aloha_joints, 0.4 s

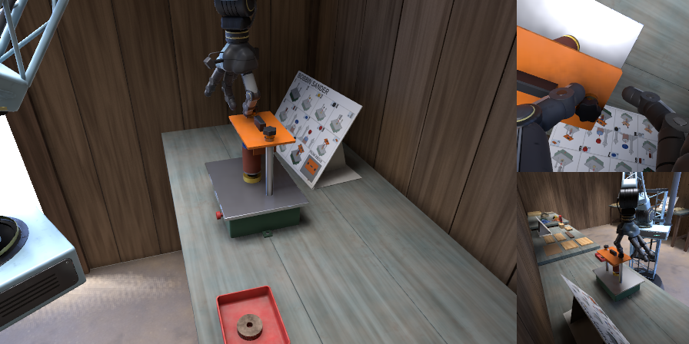R joints 14 31 29 96 -17 57 -60, 737 80 290, 1 0 -100, 17 99 0, 47, tips 0 -35 176, 30 125 157, 0 35 178, -30 125 157. Torso joints 468. Camera 56 -635 663, 62 59 -52, 68 -73 -1
[0.246, 0.538, 0.498, 1.671, -0.296, 1.002, -1.048, 0.31, 0.000, -0.035, 0.176, 0.030, 0.125, 0.157, 0.000, 0.035, 0.178, -0.030, 0.125, 0.157, 0.468]

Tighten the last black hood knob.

[0.277, 0.579, 0.506, 1.605, -0.315, 1.034, -1.078, 0.32, 0.000, -0.036, 0.176, 0.030, 0.125, 0.157, 0.000, 0.035, 0.178, -0.030, 0.124, 0.157, 0.468]
